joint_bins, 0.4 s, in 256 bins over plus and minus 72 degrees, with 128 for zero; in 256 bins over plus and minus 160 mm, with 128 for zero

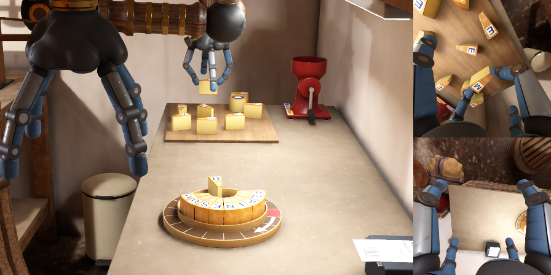R joints 38 106 -84 83 106 -98 -43, 756 -199 311, 0 0 -100, 0 100 0, 195, tips 0 -110 179, 109 0 179, 0 109 179, -109 0 179. L joints 38 87 86 103 -88 -95 -94, 121 842 128, 0 0 -100, -68 -73 0, 55, tips 0 38 179, 127 0 171, 0 -37 179, -127 0 171. Torso joints 272. Base. Camera 1370 -680 573, -60 73 -31, 77 64 1

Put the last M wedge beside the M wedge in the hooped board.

128 128 128 128 128 128 128 255 128 128 128 128 128 128 128 128 128 128 128 128 108 128 127 148 126 126 163 53 128 128 128 122 128 130 128 128 128 133 128 130 130 128 128 128
